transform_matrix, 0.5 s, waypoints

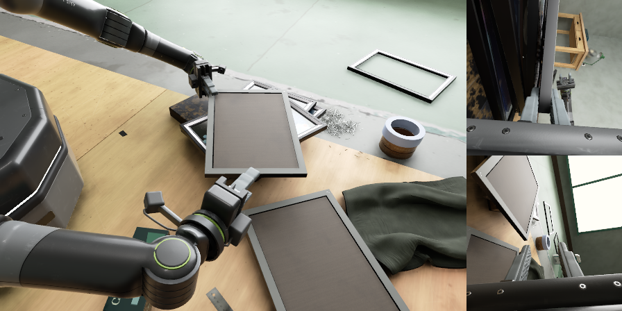R 629 234 237, 2 97 -24, 15 23 96, 40. L 338 590 121, 79 -62 -4, 4 0 100, 15. Camera 771 -75 647, -34 62 -70, 88 48 0
right matrix: -0.988 0.154 0.024 0.629 0.060 0.231 0.971 0.234 0.144 0.961 -0.237 0.237; gripper: 0.040
left matrix: 0.615 0.041 0.788 0.338 0.788 -0.004 -0.615 0.590 -0.022 0.999 -0.035 0.121; gripper: 0.015

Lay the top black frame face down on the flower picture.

right matrix: -0.988 0.155 0.024 0.628 0.059 0.230 0.971 0.234 0.145 0.961 -0.236 0.237
left matrix: 0.608 0.005 0.794 0.339 0.794 0.000 -0.608 0.590 -0.003 1.000 -0.004 0.109; gripper: 0.000
